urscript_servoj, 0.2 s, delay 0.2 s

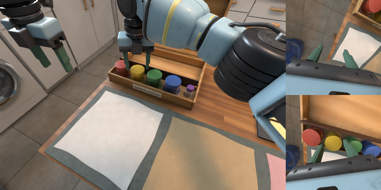R joints 129 -6 -83 42 87 -97 46, 642 22 93, 0 0 -100, 3 -100 0, 63. L joints 135 45 -80 96 99 -105 36, 544 246 172, 0 0 -100, -29 -96 0, 66. Torso joints 261. Base. Head 0 50. Camera 235 0 406, 64 0 -77, 0 -100 0
servoj([2.2468, -0.1079, -1.4433, 0.7342, 1.5130, -1.6860, 0.8092]) # right
rq_move(109) # right
servoj([2.3639, 0.7783, -1.4035, 1.6708, 1.7230, -1.8348, 0.6300]) # left
rq_move(102) # left
set_torso([0.261])
set_base([0.000, 0.000, 0.0000])
set_head([0.0016, 0.8713])

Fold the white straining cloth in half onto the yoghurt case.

servoj([2.3018, -0.0686, -1.3935, 0.8147, 1.5315, -1.7630, 0.7590]) # right
servoj([2.3415, 0.7560, -1.3901, 1.6938, 1.7155, -1.8300, 0.4763]) # left
rq_move(106) # left
set_base([0.000, 0.000, -0.0001])
